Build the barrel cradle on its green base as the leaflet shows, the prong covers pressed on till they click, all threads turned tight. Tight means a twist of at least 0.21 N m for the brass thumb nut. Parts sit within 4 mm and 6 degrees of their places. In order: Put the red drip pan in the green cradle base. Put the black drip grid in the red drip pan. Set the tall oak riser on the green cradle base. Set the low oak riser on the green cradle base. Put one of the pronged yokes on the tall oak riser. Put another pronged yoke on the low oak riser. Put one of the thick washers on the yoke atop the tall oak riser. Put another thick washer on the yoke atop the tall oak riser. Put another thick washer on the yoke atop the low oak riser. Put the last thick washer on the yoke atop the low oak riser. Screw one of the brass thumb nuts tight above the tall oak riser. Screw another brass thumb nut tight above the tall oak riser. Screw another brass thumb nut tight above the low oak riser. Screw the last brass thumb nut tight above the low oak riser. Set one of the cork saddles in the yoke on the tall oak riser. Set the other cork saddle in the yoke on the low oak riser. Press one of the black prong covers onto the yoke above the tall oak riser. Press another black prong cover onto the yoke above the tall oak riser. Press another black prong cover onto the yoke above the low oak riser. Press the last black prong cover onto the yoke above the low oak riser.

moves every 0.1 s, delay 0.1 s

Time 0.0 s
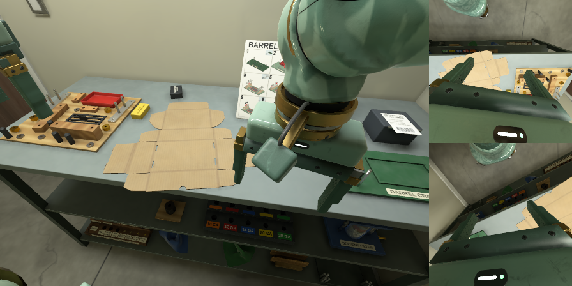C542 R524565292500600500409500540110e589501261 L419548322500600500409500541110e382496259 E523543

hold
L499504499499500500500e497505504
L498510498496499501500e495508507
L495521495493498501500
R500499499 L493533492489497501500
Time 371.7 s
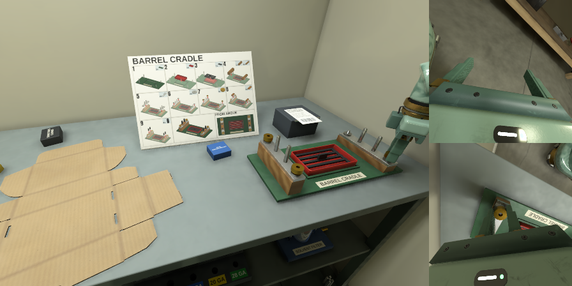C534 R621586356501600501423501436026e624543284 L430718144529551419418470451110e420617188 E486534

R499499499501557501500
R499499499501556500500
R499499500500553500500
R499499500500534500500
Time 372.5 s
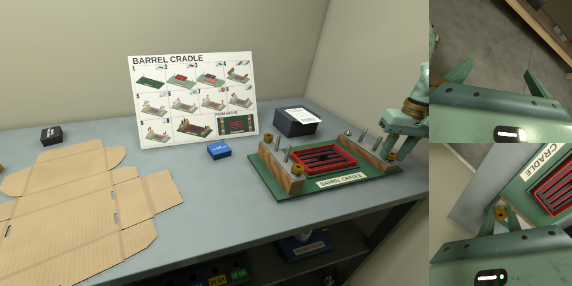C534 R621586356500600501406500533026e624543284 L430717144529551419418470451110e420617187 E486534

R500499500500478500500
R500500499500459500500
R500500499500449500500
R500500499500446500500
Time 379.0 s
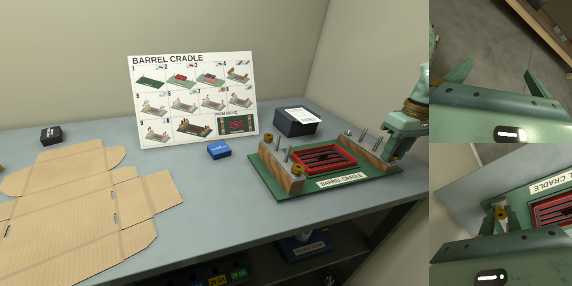C534 R621586356501600501400501490026e624543284 L430717144529551419418470451110e420617187 E486534

R500499499500500500500
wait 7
R500499499500500500513
hold
hold
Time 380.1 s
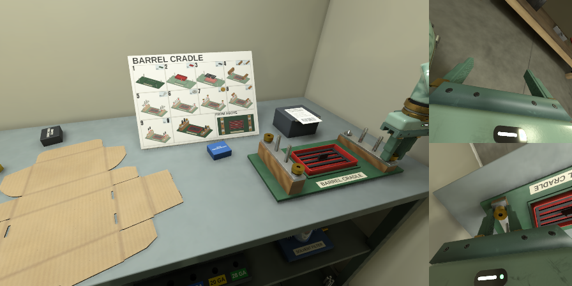C534 R621586356500600501401500490039e624543284 L430717144529551419418470451110e420617187 E486534

hold
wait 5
R500494500500501500500
R499485500
R499468500500500500500
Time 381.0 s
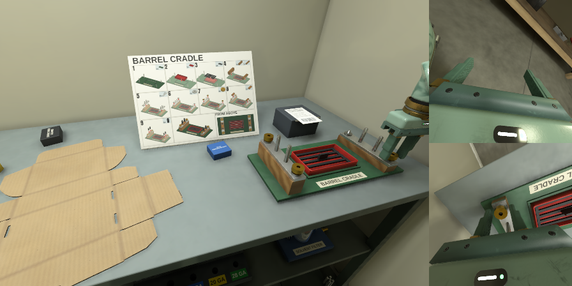C534 R621583356500600501400500491039e624542284 L430717144529551419418470451110e420617187 E486534

R498451500500499500500
R492446500500495500500e491472509
R484452501500488500500e489468507 Le500500500
R473465503500480499500e488471506
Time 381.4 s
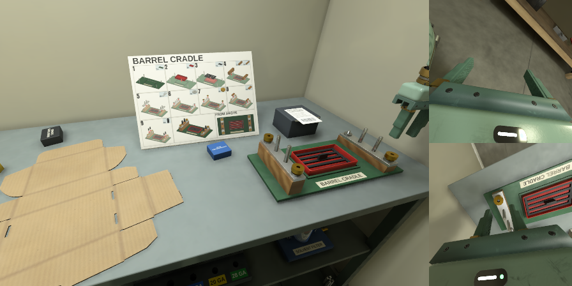C534 R618564356500600501402500482039e620532287 L431718145530551419418470451110e420617188 E486534

R461480505500471500500
R451490506500465500500
R446496506499462500500
R444499506499460500500
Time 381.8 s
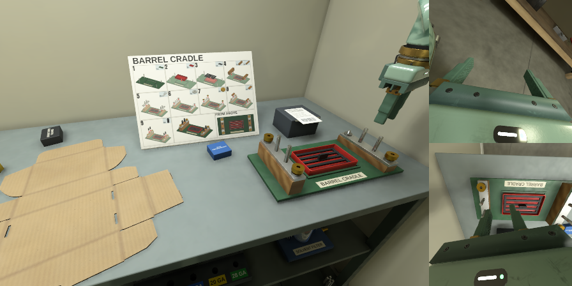C534 R599558358500600501421501439039e615526291 L430717144529551419418470451110e420617187 E486534

R444499506500460501500
R445499506500460501500
R445499506500460501500
R445499506500460500500
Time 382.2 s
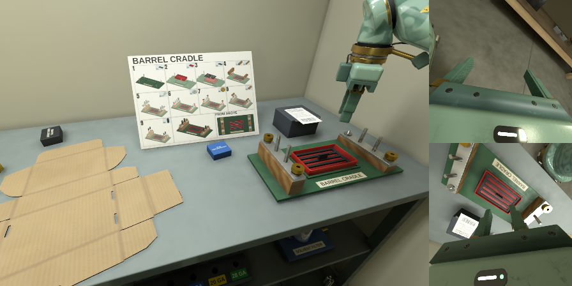C534 R575557361500600501469501405039e606523298 L430717144529551419418470451110e420617187 E486534

R444499506500460500500
R448499505500463500500
R454499505500468501500
R465499504500475501500
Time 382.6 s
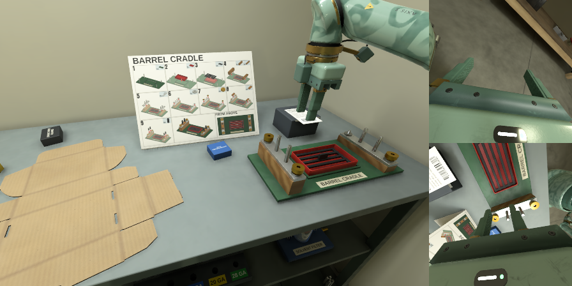C534 R553557363500600500522500403039e593520305 L431717144529551419418470451110e420617187 E486534

R477499503500483501500
R489499501500491500500
R497499500
hold
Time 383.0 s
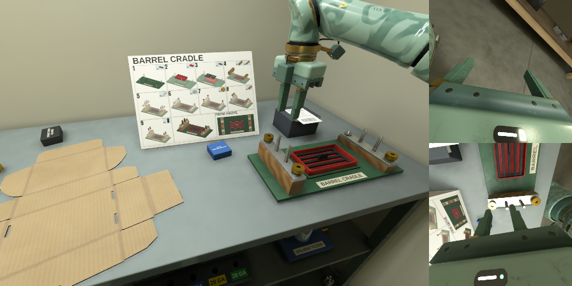C534 R547557364500600500538500408039e588520307 L431717144529551419418470451110e420617187 E486534

hold
hold
B501504503
B502510509
B504518515
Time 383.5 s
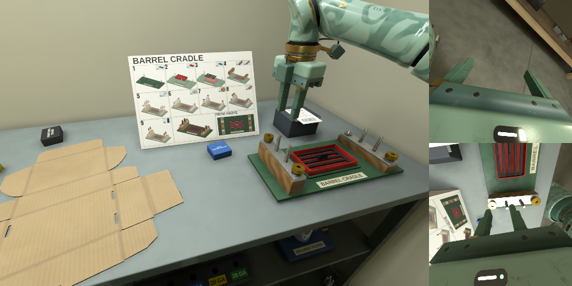C534 R547557364499600500538501407039e586520308 L430717144529551419418469451110e418617187 E486534

B505524520
B506531525
B507537531
R498499499 B508543536
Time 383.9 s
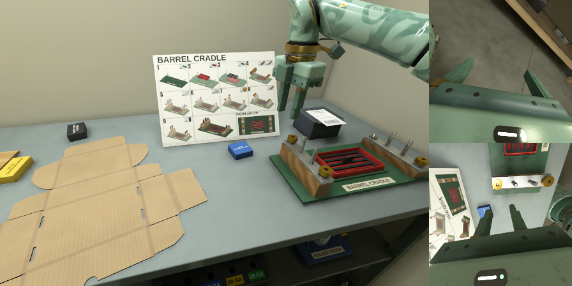C534 R547557364499600500538500407039e584520308 L430717144529551419418469451110e417617186 E486534

B509549540
B510554544
B511559549
B511562552
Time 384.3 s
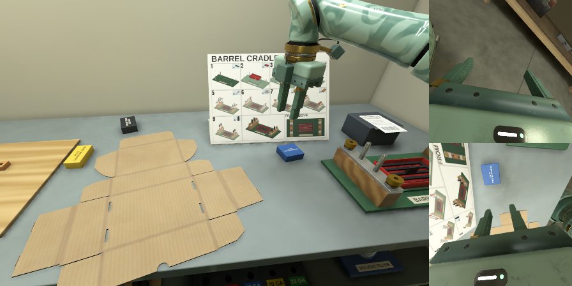C534 R547557364500600500538500407039e583520309 L430717144529551419418470451110e416617185 E486534

B511566555
B511569557
B512571559
B512573560
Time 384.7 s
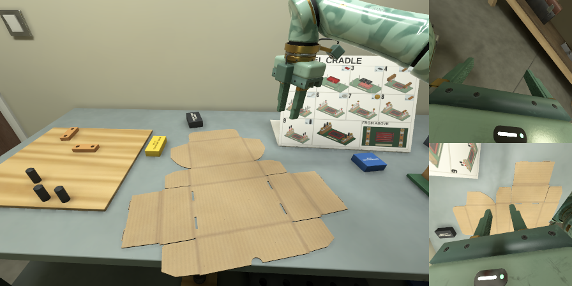C534 R547557364500600500538500407039e582520309 L430717144529551419418470451110e416617185 E486534

B512573561
B512573561
B512573560
B512572559
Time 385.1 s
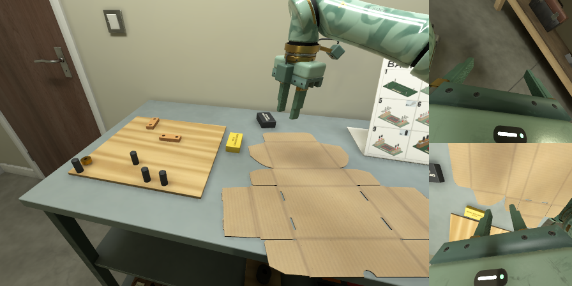C534 R547557364500600500538500407039e581520309 L430717144529551419418470451110e416617185 E486534

B512570558
B511567556
B511564553
B511559549
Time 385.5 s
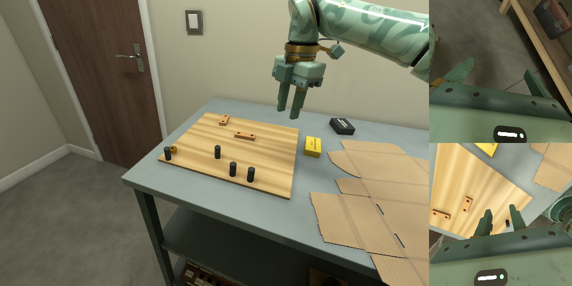C534 R547557364500600500538500407039e583520308 L431717144530551419418470451110e417617185 E486534

B510555545
B509550542
B508545537
B507539532
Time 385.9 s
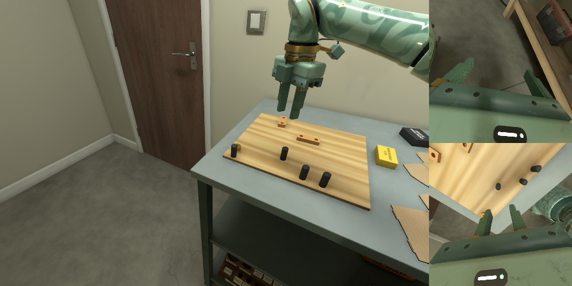C534 R547557364500600500538500407039e585520308 L431717144530551419418470451110e418617186 E486534

B506532527
B506526522
B504519516
B503512510
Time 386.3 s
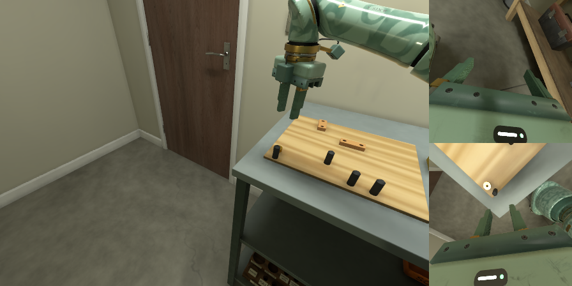C534 R547557364500600500538500407039e587520308 L431717144530551419418470451110e419617187 E486534

B501506505
hold
hold
hold
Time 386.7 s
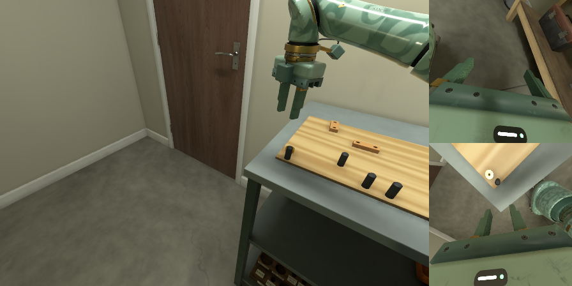C534 R547557364500600500538500407039e588520307 L431717144530551419418470451110e420617187 E486534

hold
R506500505
R515501511
R525504519
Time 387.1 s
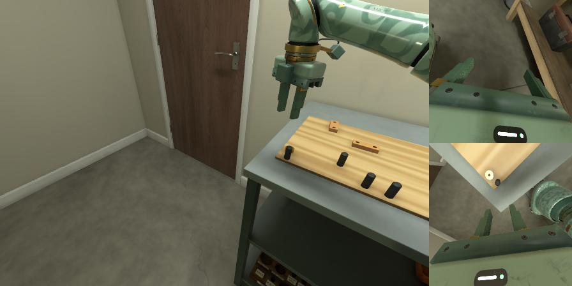C534 R548557366500600500538500407039e588520307 L431717144530551419418470451110e420617187 E486534

R531510524
R527524521
R519539514
R510547507
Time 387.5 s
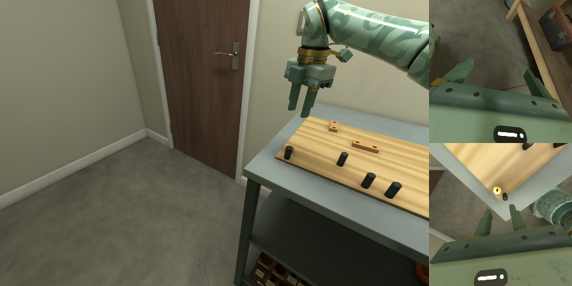C534 R559565374499600500538500407039e588525309 L431717144530551419418470451110e420617187 E486534

R503546502
R500534500
R500521500
R500509499
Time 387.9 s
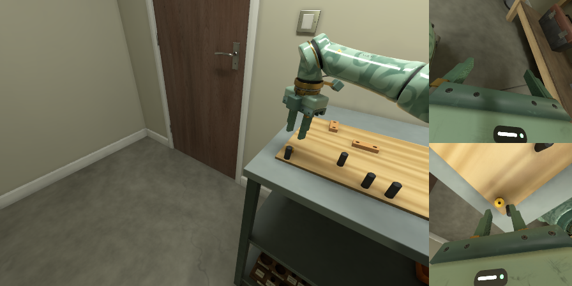C534 R561581376500600500538500407039e591533310 L430717144529551419418470451110e420617187 E486534

hold
hold
hold
hold
R499504500
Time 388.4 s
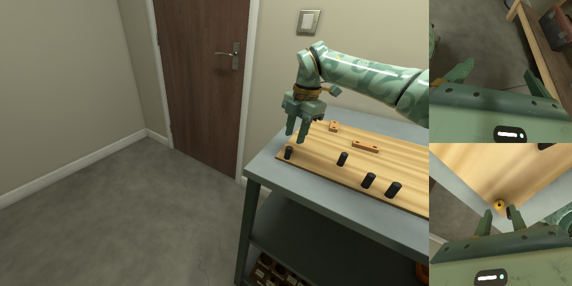C534 R561583376500600500538500407039e591534310 L430717144529551419418470451110e420617187 E486534

R498509500
R497517500
R498522501
R499521501
